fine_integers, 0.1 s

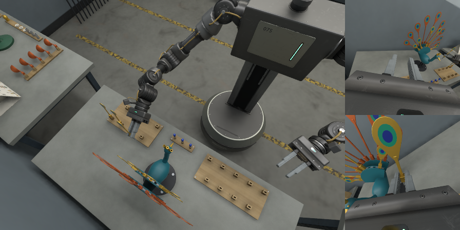R 717 -407 189, 93 10 -34, -5 -91 -41, 13. L 596 192 346, 87 -46 -20, -47 -88 0, 30. Base. Camera 877 -59 1031, -36 -24 -90, -49 87 -4
71675,-40744,18850,-23088,3930,-15795,1332,59591,19174,34638,21612,-5365,17567,3049,0,0,0

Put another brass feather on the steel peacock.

75161,-36649,21334,-22129,4747,-15195,839,59589,19203,34633,21603,-5369,17563,3049,1,-2,0
